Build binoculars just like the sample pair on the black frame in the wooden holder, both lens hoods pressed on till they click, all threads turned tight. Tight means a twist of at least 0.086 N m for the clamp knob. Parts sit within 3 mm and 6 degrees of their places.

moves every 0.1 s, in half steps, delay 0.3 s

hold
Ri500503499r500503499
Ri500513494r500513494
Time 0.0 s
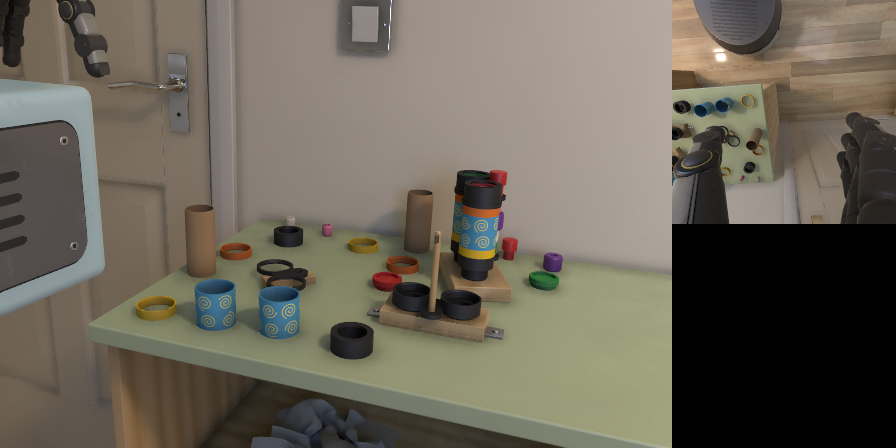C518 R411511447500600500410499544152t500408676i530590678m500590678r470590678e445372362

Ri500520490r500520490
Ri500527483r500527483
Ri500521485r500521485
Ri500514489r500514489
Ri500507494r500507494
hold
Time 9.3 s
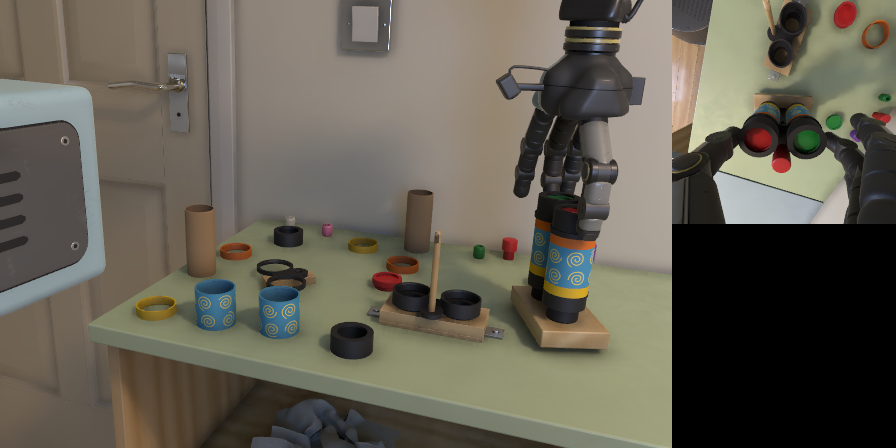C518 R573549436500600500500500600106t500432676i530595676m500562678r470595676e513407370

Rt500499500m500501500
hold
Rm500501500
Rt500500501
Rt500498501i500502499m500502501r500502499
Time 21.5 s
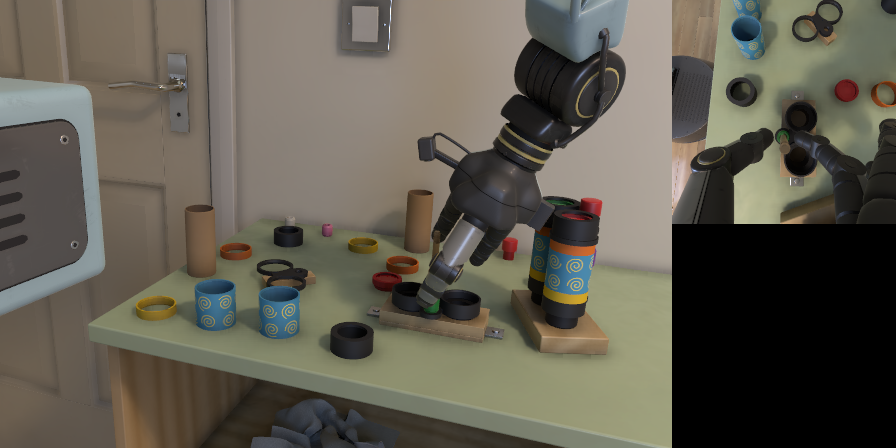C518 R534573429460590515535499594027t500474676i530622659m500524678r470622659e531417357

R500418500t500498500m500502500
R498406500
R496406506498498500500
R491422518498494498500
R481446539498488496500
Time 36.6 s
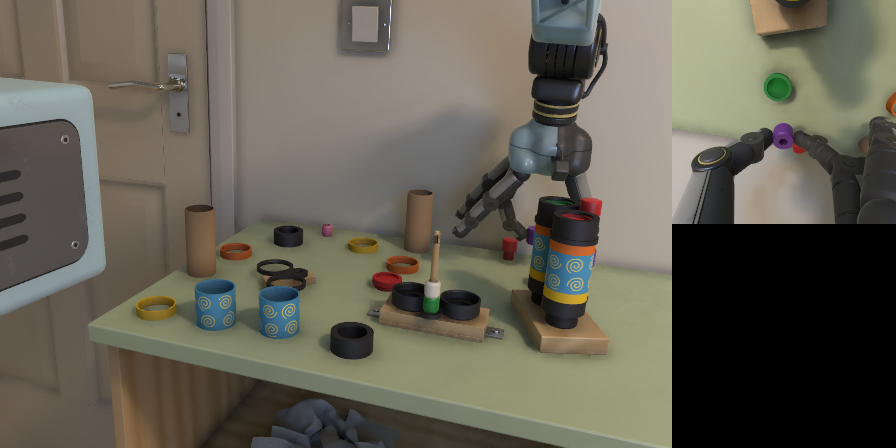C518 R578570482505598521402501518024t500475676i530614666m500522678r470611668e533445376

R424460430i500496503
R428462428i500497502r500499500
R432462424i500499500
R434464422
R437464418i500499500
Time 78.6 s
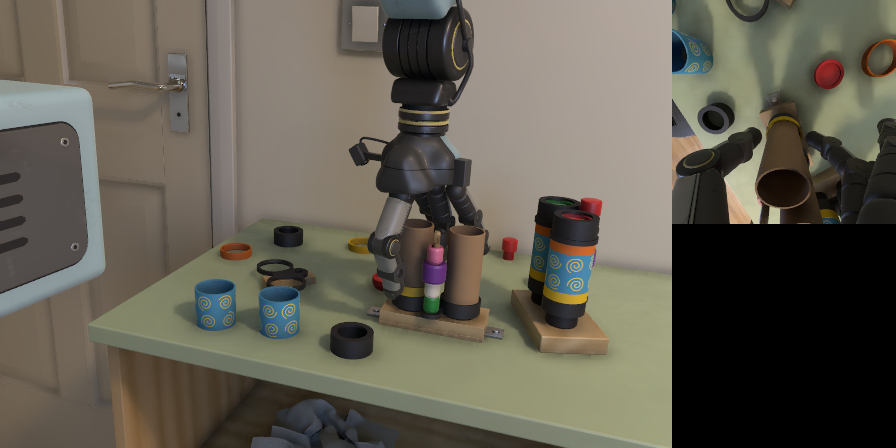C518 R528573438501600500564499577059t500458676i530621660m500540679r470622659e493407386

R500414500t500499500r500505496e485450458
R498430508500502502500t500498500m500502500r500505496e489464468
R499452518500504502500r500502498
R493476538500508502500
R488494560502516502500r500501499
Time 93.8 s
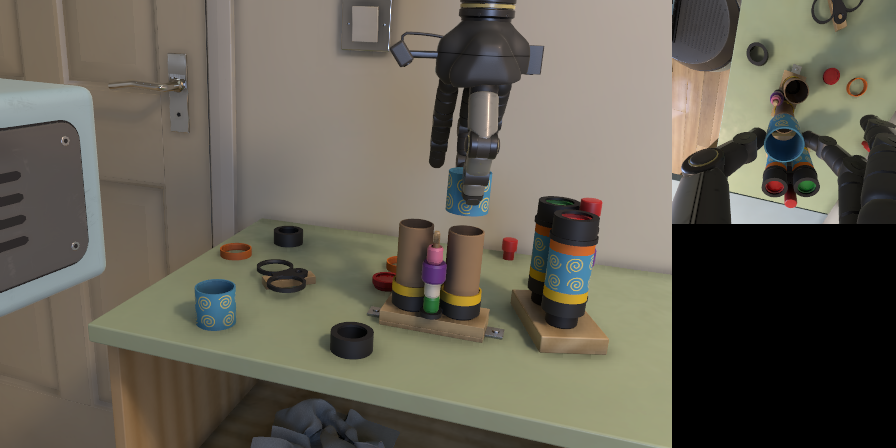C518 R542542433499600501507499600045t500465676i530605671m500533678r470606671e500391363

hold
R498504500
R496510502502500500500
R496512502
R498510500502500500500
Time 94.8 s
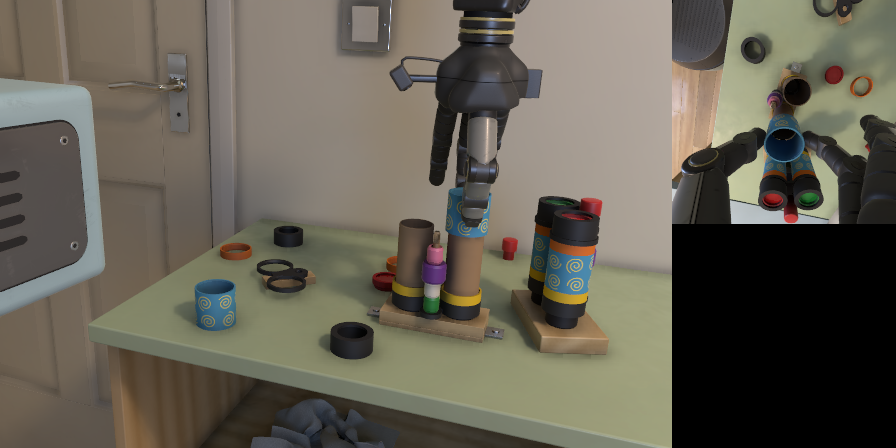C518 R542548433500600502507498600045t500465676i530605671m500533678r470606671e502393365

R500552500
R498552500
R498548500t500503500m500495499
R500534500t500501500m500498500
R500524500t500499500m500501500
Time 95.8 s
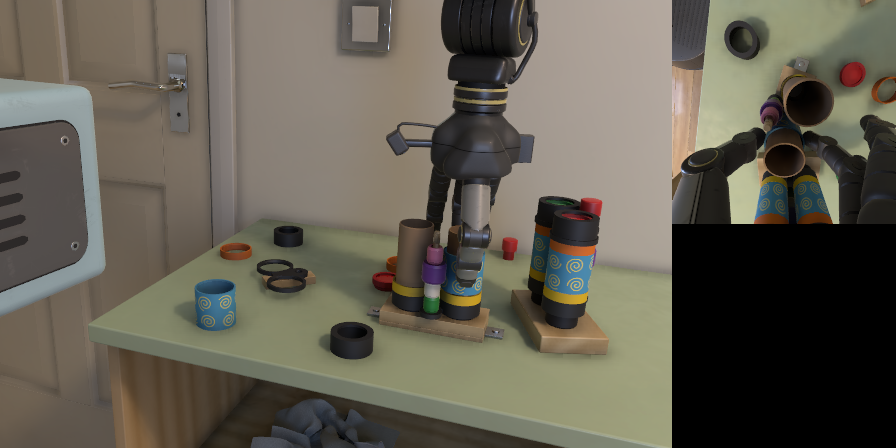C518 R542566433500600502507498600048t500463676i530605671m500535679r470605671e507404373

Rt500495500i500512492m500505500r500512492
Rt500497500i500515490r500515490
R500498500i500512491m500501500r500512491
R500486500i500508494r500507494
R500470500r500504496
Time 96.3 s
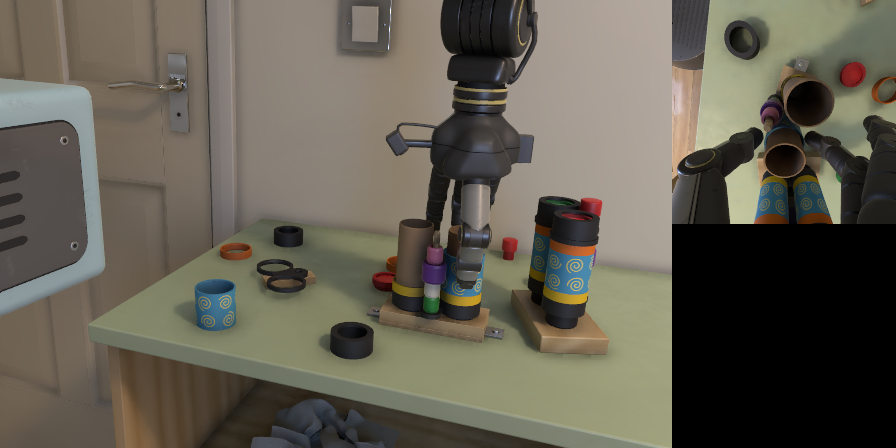C518 R542566433500600502507498600057t500459676i530610668m500540679r470611668e507404373

R500448500i500503498
R500434500t500498500r500502498
R496432500m500502500
R490440500t500498500
R474458501i500502498
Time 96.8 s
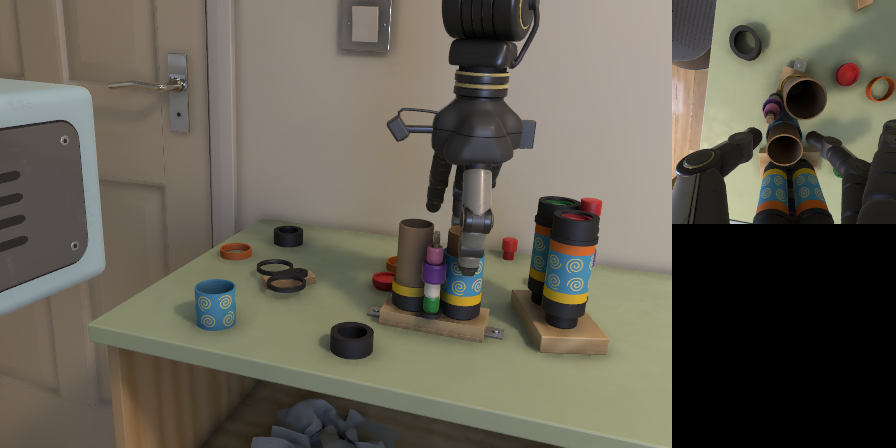C518 R542560433500600502507498600058t500458676i530624657m500540679r470623658e505400370

R454476501
R428492500
R410502499
R398510499498500500500
R396516501
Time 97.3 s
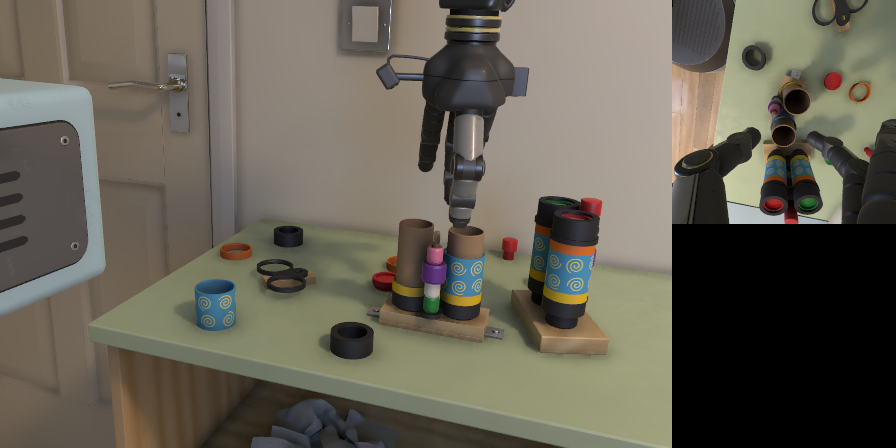C518 R537547433500600503507497600062t500457676i530623659m500542679r470624657e498391365

R396518501
R396520499i500503497
R398522499
R398526499
R398528499
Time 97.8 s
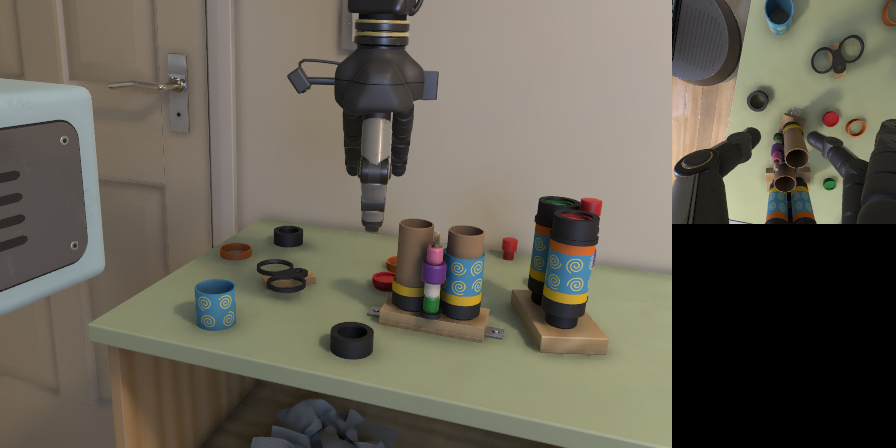C518 R511550432500600502507498600062t500456676i530623659m500542679r470624657e485387369

R398528499498500500500
R402532499
R408538501
R424544498
R444544500
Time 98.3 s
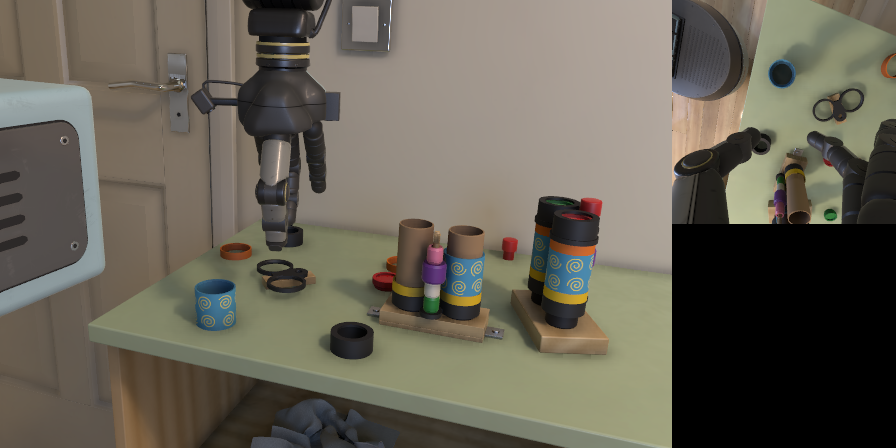C518 R484556432500600501507499600062t500456676i530622659m500542679r470624657e471386377

R468540499
R488532500
R500516500
hold
hold
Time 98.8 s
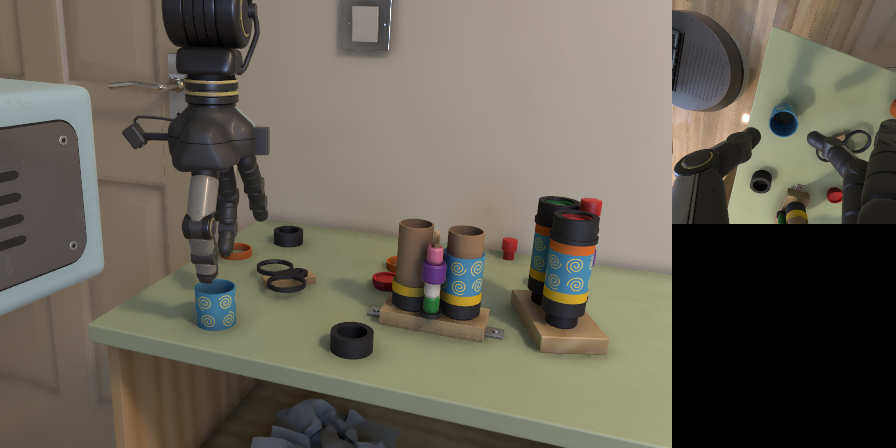C518 R466567432500600501507499600062t500456676i530622659m500542679r470624657e461392386

hold
R500510500
R500520500
R500530500
R500536500
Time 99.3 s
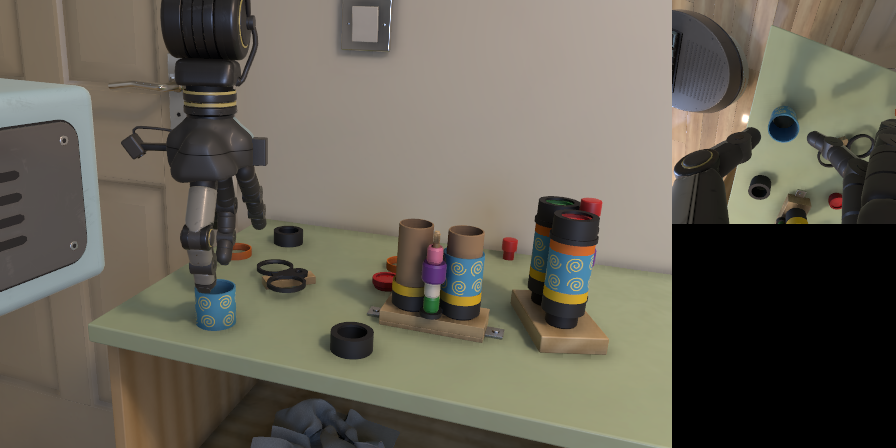C518 R466569432500600501507499600062t500456676i530622659m500542679r470624657e461394388

R500534498
R500528500t500502500i500502498m500498500
R500518498t500505500m500494500
R500510500
Rt500505500m500494500
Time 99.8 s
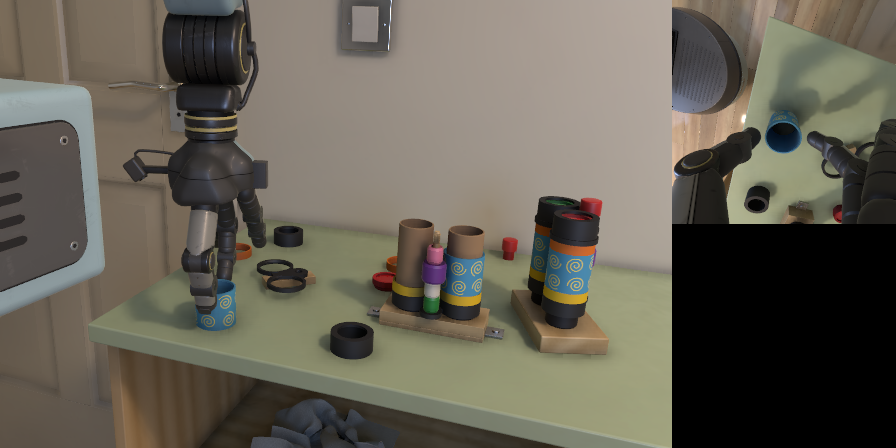C518 R466577432500600501507499600062t500456676i530622659m500542679r470624657e462399393

Rt500505500m500494500
Rt500505500m500494500
Rt500505500m500494500
Rt500501500m500497499
Rt500504499i500501499m500493498r500496503
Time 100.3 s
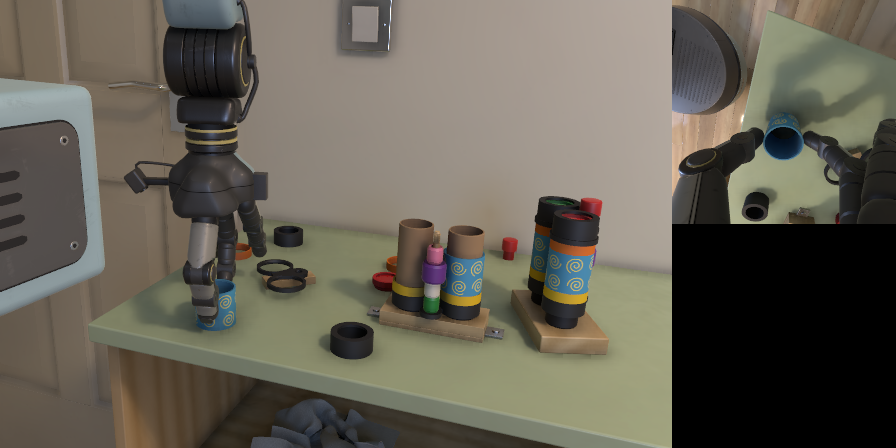C518 R466580432500600501507499600049t500462676i530621660m500535679r470624657e462401395

R500498500i500497502r500494505
R500486500t500505499i500496503m500492498r500493506
R502472500i500497503r500494505
R516454502500504500500r500493505
R534442503500508502500i500501499r500492505
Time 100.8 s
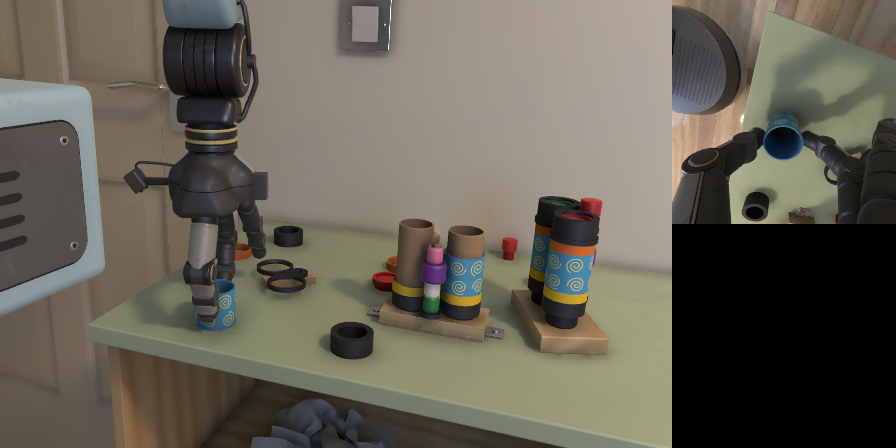C518 R466579432500600501507499600045t500464676i530619662m500532678r470621659e462401395

R558438504500512502500i500499500r500493505
R574438506500518500500i500497502r500495504
R582440507498522500500i500495503r500495503
R586444507498522500500i500494504
R590446509500522500500
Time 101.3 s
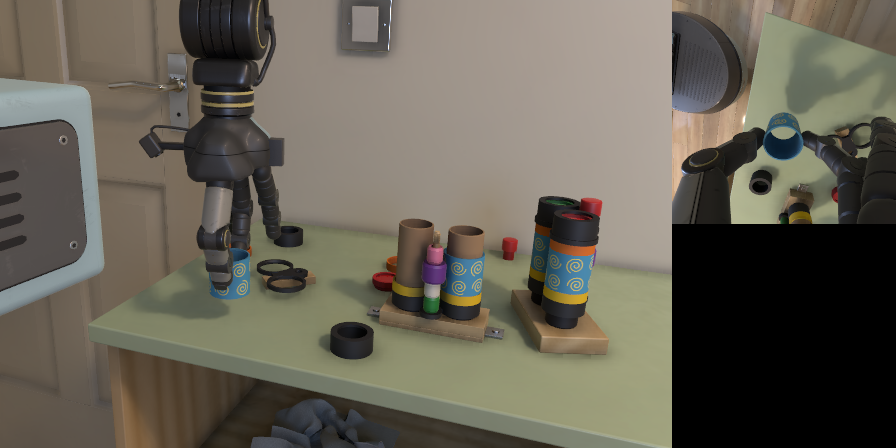C518 R473568432500600501512499599044t500464676i530614666m500532678r470610667e466393386

R590448509500522500500i500496502
R592450507500522500500
R592454507500522500500
R592456507500522500500
R590458509500522500500
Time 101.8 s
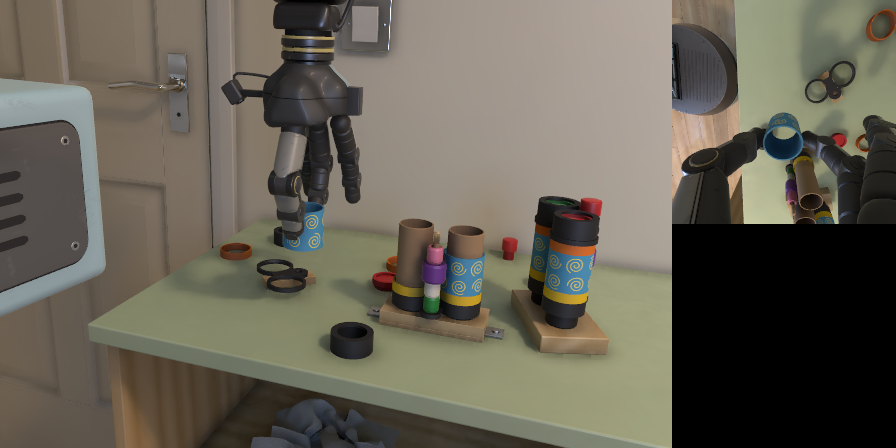C518 R495553435500600501531499595044t500464676i530607670m500532678r470605671e475387375

R586466509500518500500e532504487
R576478506500514498500e530510493
R556498504500510498500
R536514503
R518524501
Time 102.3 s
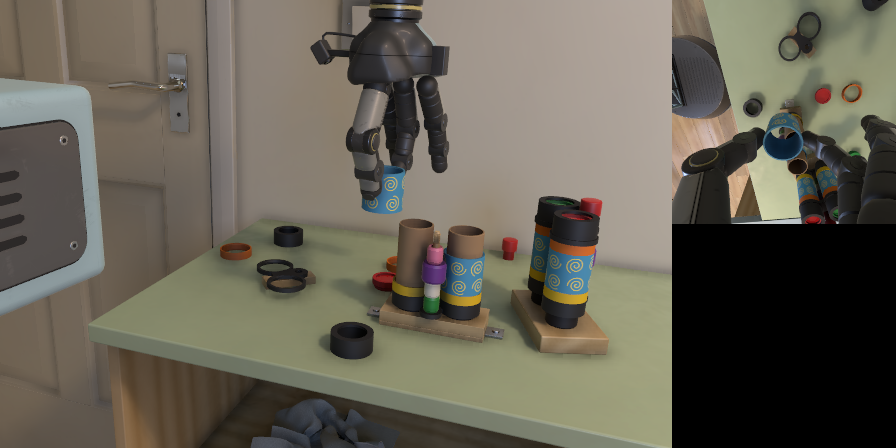C518 R519541437499600501549500587044t500464676i530606670m500532678r470605671e483386370

R508524500500500500500
R500516500
hold
hold
hold
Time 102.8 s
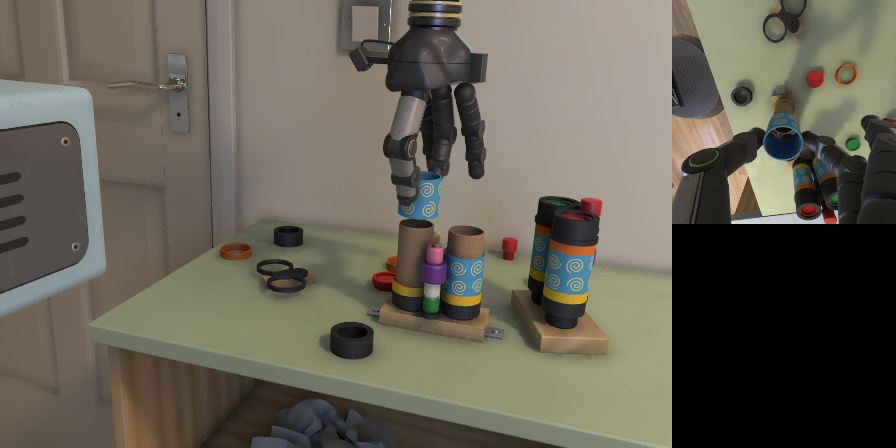C518 R528544438499600501553500585044t500464676i530606670m500532678r470605670e488390372

R498504500
R498508502
R498512502498500500500
R498512502
R498512500
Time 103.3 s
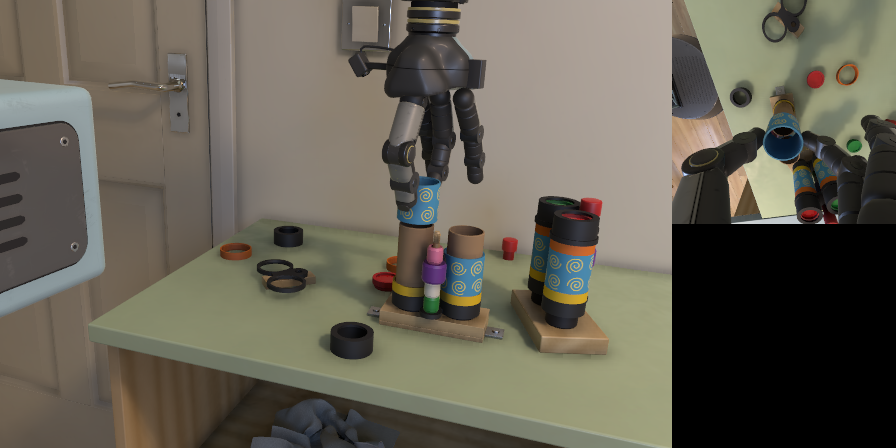C518 R528546438500600501553499585044t500464676i530606670m500532678r470605670e488390372

R500514500
R500524500
R500534500
R500544500
R500550500
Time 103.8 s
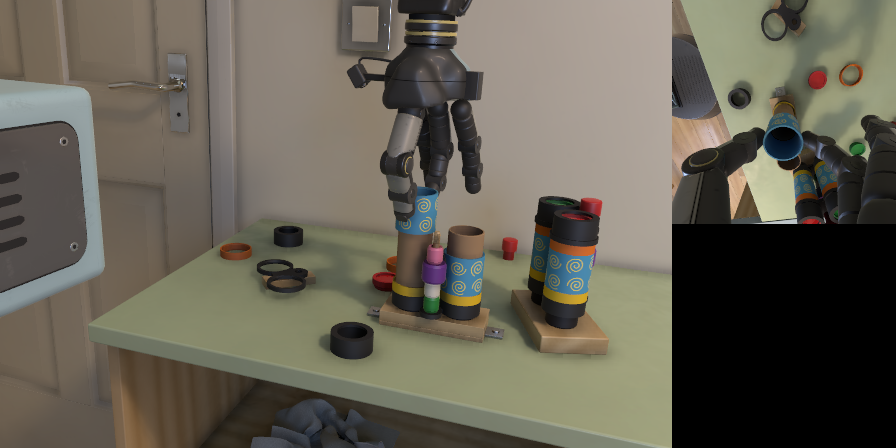C518 R528549438500600500553500585044t500464676i530606670m500532678r470605670e488392374

R498552500
R500546500t500504499m500495499
R500534498t500501500m500498500
R500522500t500499500m500501500
R500512500
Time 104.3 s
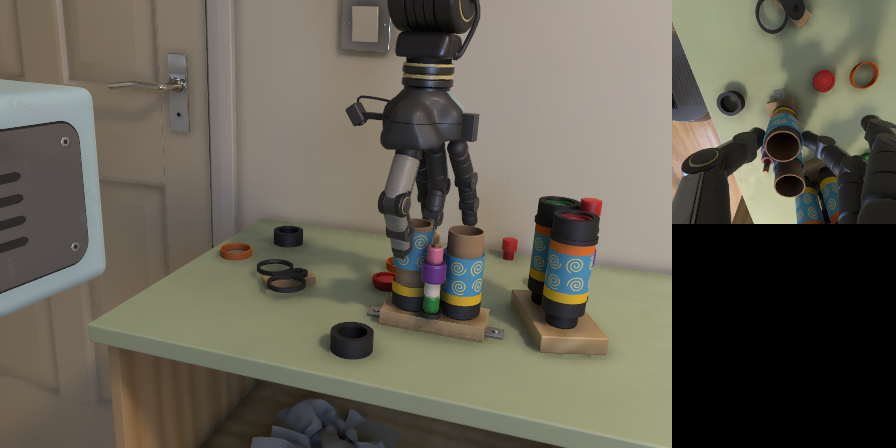C518 R528562439499600500553501585044t500464676i530606670m500532678r470605670e492399380

Rt500499500m500501500
Rt500499500
Rt500496500m500503500
Rt500493500i500506496m500507500r500506496
Rt500495500i500512492r500512493
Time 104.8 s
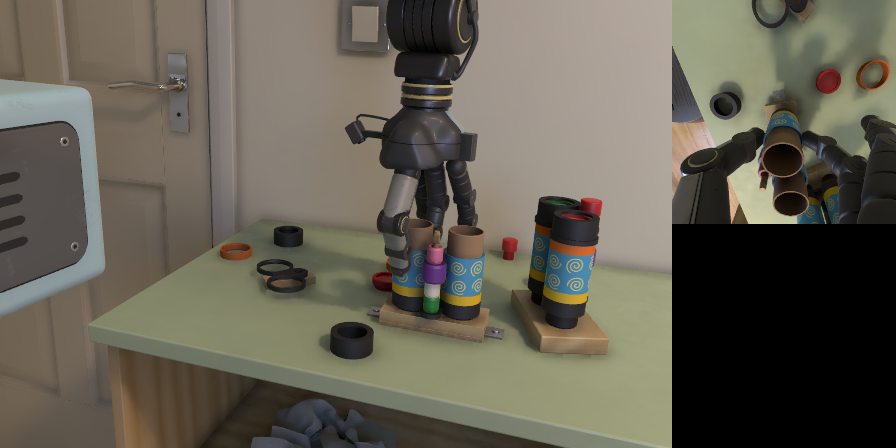C518 R528566438500600500553500585047t500463676i530606670m500534679r470605670e493403382

Rt500498500i500513491r500512492
R500496500i500510492r500511492
R500484500i500508494r500508494
R500466500r500506495
R498444500i500503498
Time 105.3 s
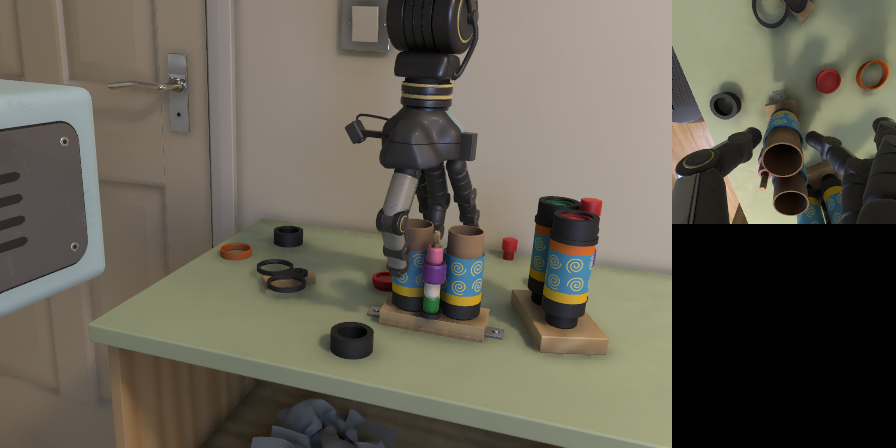C518 R528566438500600500553500585059t500458676i530617663m500540679r470617663e493402382

R498430500t500499500m500501500r500502498
R496432502t500498500m500502500
R490446508
R473468525500496502500
R451486542500494500500
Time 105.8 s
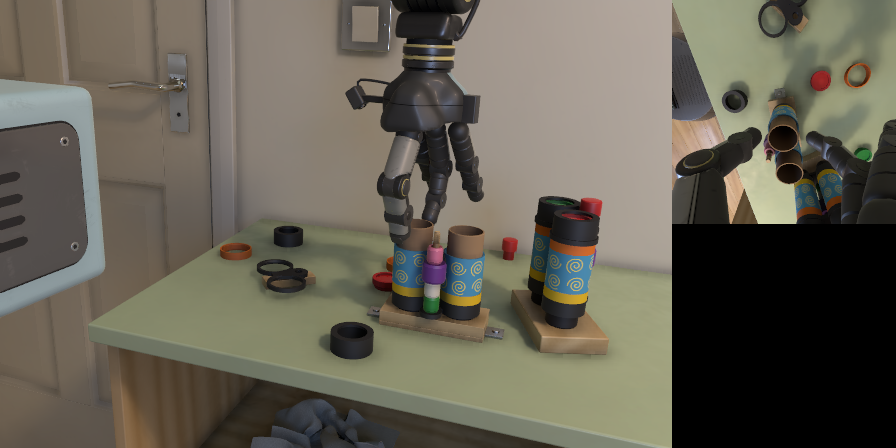C518 R527553438500600500553500585060t500457676i530624657m500541679r470622660e490396377

R434502556500488500500i500500499r500503497
R422514568500484500500
R418522571500480500500i500501499
R416528571500480500500i500503497
R416528571500480500500i500503497
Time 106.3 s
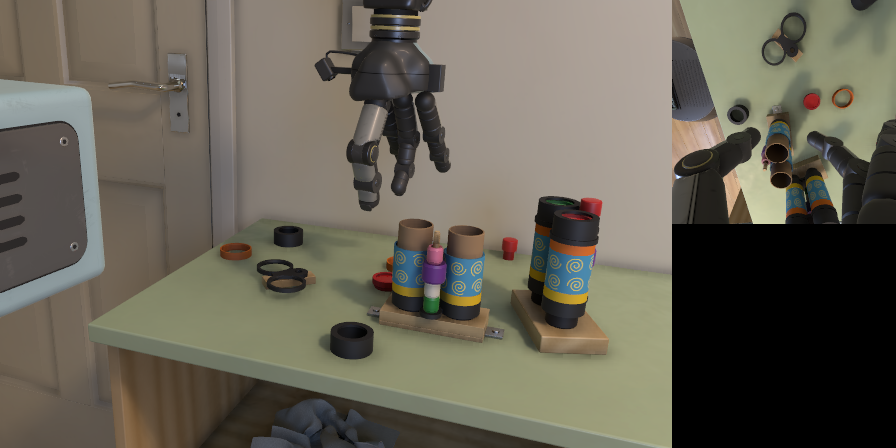C518 R516548448499600501547500588062t500456676i530623659m500542679r470622659e483392378

R416530571500480500500i500505496
R416532571502480500500
R416534569502480500500
R418536569502480500500i500503497
R420536568502480500500
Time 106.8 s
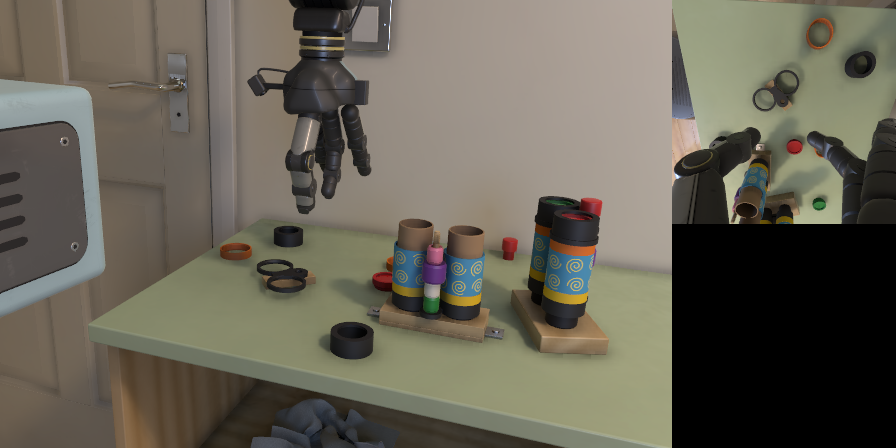C518 R494555467499600500531501595062t500456676i530621660m500542679r470622659e475401390

R420540568502480500500
R424544564502482500500i500503497
R434550554502486500500
R449552542502492500500
R471546525502496500500
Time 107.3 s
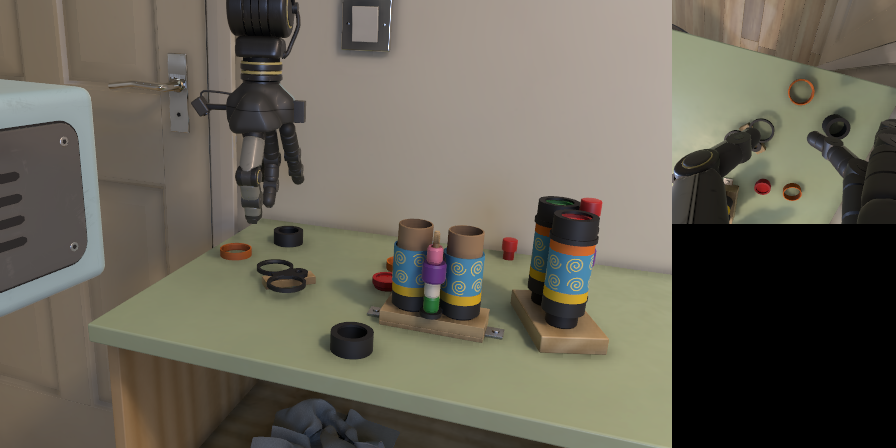C518 R472565484499600500513500599062t500456676i530622659m500542679r470622659e465413402

R488534510
R500518500
hold
hold
R500498500
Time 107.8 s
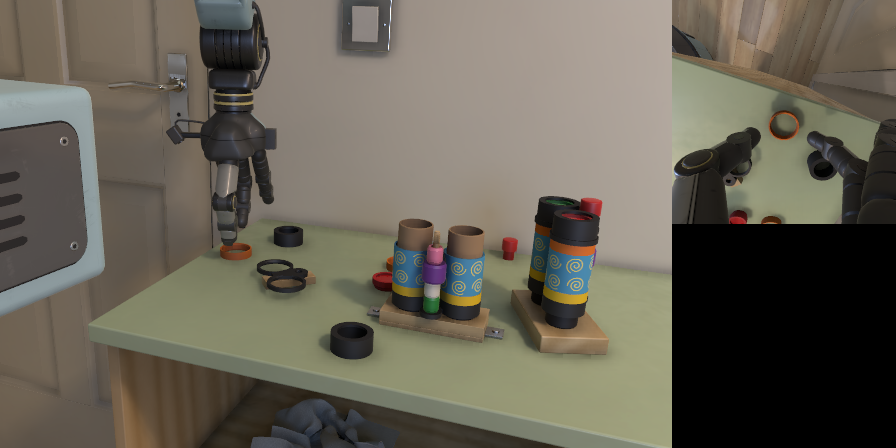C518 R463577492500600500507500600062t500456676i530622659m500542679r470622659e459425411

R500500500
R500512500
R500524502
R500530502
R500528500t500502500i500502498m500498500r500503497
R500522498t500505500m500494500
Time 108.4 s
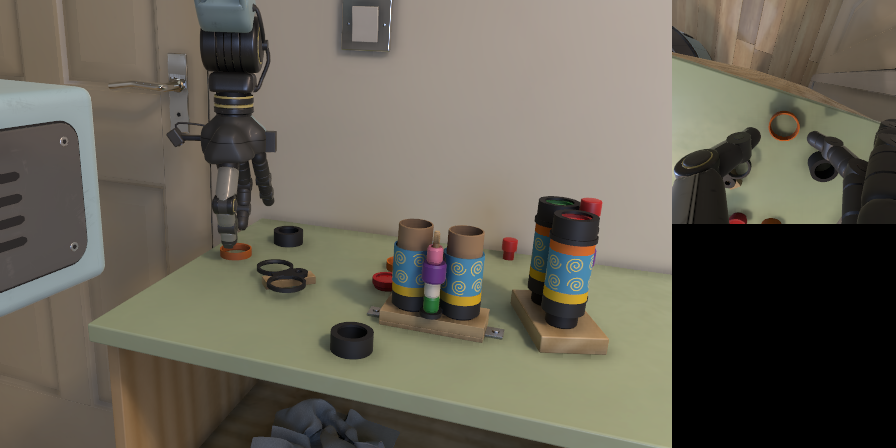C518 R463578492500600501507499600062t500456676i530622659m500542679r470622659e459426411

R500512500
R500504500t500505500i500503497m500494500r500503497
Rt500506500m500494500
Rt500506500m500494500
Rt500506500m500494500
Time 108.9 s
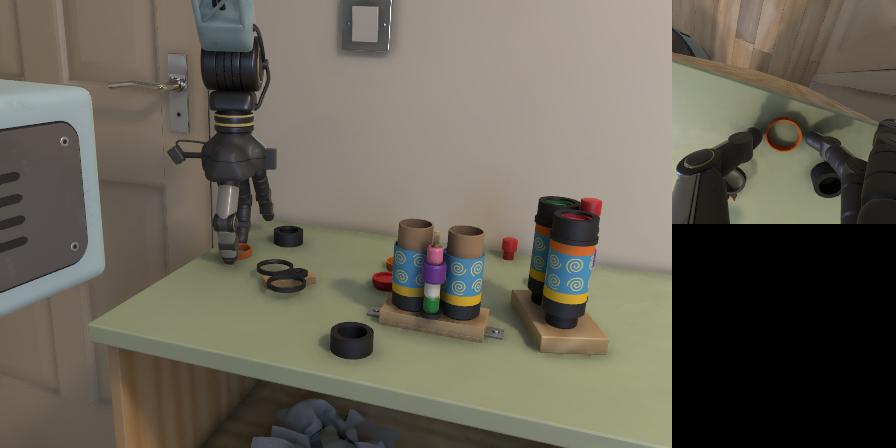C518 R463584492499600501507499600055t500459676i530621660m500538679r470622660e460430413

Rt500502499m500496499
Rt500503499i500501499m500492498r500500499
R502498500i500498502r500497502
R502486500t500505499i500496503m500492498r500496503
R504470498i500496503r500499501
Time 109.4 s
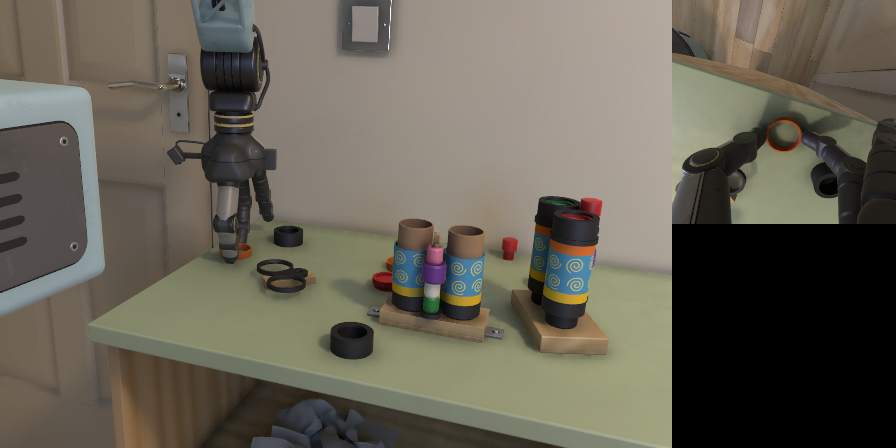C518 R463584492500600501507499600046t500464676i530621661m500533679r470621660e460430413

R518452485500504500500r500501499
R533444471500510500500i500495503r500502499
R555442454500520500500
R566444444498528500500i500495503r500498502
R574446438498532500500i500494504
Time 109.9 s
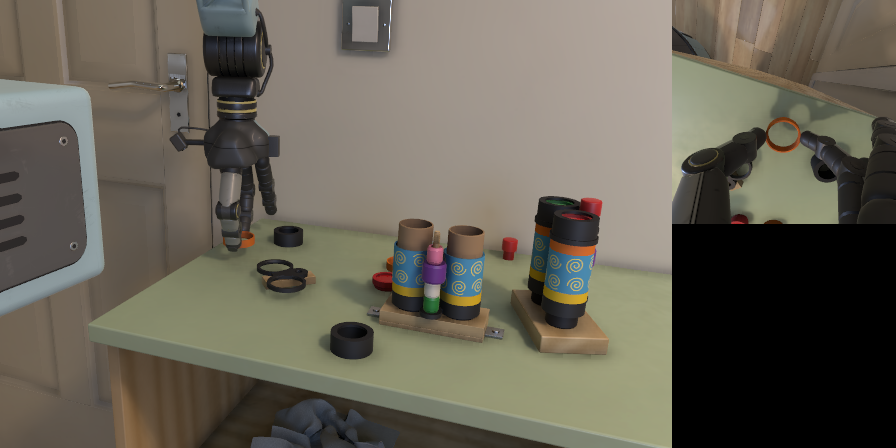C518 R465577490500600501509499600044t500464676i530615665m500532678r470614666e460426411

R576450436498534502500m500494499r500499500
R578454434498536500500
R578456434498536500500
R576456434500534500500
R578458434500534500500
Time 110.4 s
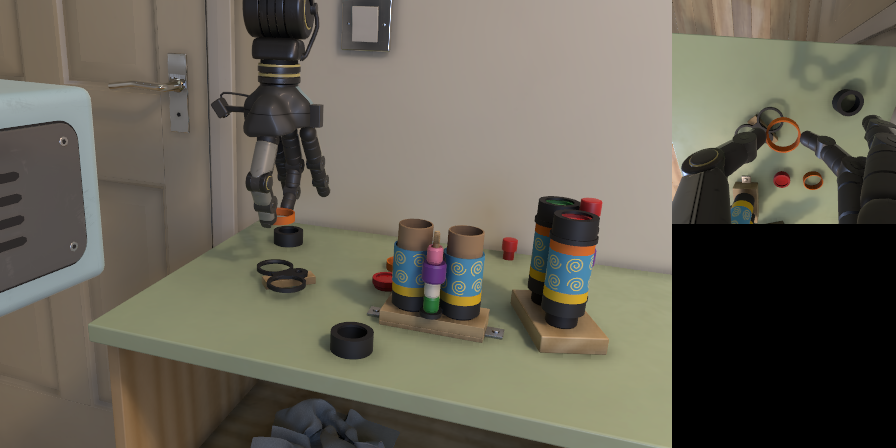C518 R483563475499600501535499594044t500464676i530607670m500532678r470610669e467410400

R580460434498534500500
R580462434498536500500
R580462434498536500500
R580464432498534500500
R576472436498530500500
